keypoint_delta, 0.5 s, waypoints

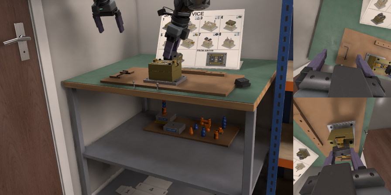R 81 207 1156, -27 91 31, -50 14 -85, 50. L -165 119 1325, 16 93 34, 91 0 -41, 94. Base. Camera 341, -2 32 95, 100 6 0

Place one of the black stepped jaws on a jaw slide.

R501506500496502491506499509 L500500500 B500500500
